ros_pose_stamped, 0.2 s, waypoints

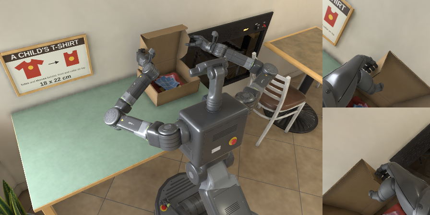R 615 -260 303, 61 76 -21, 78 -63 -1, 51, tips 15 16 124, 21 83 125, 4 82 125, -12 78 121, -28 80 109. L 621 13 302, 57 -79 -21, -81 -58 0, 51, tips 15 -16 124, 21 -82 124, 4 -81 125, -12 -78 122, -28 -80 109. Base. Camera -514 648 1157, 59 -39 -71, -51 -86 4
right_pose: {position: {x: 0.6147, y: -0.2605, z: 0.3027}, orientation: {x: -0.703, y: -0.333, z: -0.566, w: 0.274}}
right_gripper: {position: 0.0510}
right_thumb: {thumb_x: 0.0150, thumb_y: 0.0161, thumb_z: 0.1243}
right_index: {index_x: 0.0210, index_y: 0.0825, index_z: 0.1246}
right_middle: {middle_x: 0.0039, middle_y: 0.0817, middle_z: 0.1247}
right_ring: {ring_x: -0.0123, ring_y: 0.0781, ring_z: 0.1214}
right_little: {little_x: -0.0276, little_y: 0.0803, little_z: 0.1093}
left_pose: {position: {x: 0.6209, y: 0.0132, z: 0.3020}, orientation: {x: 0.692, y: -0.355, z: 0.559, w: 0.288}}
left_gripper: {position: 0.0508}
left_thumb: {thumb_x: 0.0149, thumb_y: -0.0159, thumb_z: 0.1243}
left_index: {index_x: 0.0213, index_y: -0.0824, index_z: 0.1245}
left_middle: {middle_x: 0.0038, middle_y: -0.0809, middle_z: 0.1251}
left_ring: {ring_x: -0.0125, ring_y: -0.0784, ring_z: 0.1216}
left_little: {little_x: -0.0276, little_y: -0.0802, little_z: 0.1094}
base: {forward: 0.0000, left: 0.0000, turn_left: 0.000}

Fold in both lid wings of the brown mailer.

right_pose: {position: {x: 0.6070, y: -0.2560, z: 0.2993}, orientation: {x: -0.691, y: -0.357, z: -0.555, w: 0.295}}
right_gripper: {position: 0.0551}
right_thumb: {thumb_x: 0.0150, thumb_y: 0.0124, thumb_z: 0.1243}
right_index: {index_x: 0.0207, index_y: 0.0822, index_z: 0.1250}
right_middle: {middle_x: 0.0039, middle_y: 0.0833, middle_z: 0.1249}
right_ring: {ring_x: -0.0123, ring_y: 0.0809, ring_z: 0.1214}
right_little: {little_x: -0.0273, little_y: 0.0838, little_z: 0.1094}
left_pose: {position: {x: 0.6135, y: 0.0091, z: 0.2989}, orientation: {x: 0.680, y: -0.379, z: 0.548, w: 0.307}}
left_gripper: {position: 0.0547}
left_thumb: {thumb_x: 0.0149, thumb_y: -0.0132, thumb_z: 0.1243}
left_index: {index_x: 0.0213, index_y: -0.0824, index_z: 0.1255}
left_middle: {middle_x: 0.0038, middle_y: -0.0835, middle_z: 0.1251}
left_ring: {ring_x: -0.0125, ring_y: -0.0819, ring_z: 0.1215}
left_little: {little_x: -0.0275, little_y: -0.0831, little_z: 0.1094}
base: {forward: -0.0001, left: 0.0001, turn_left: 0.000}
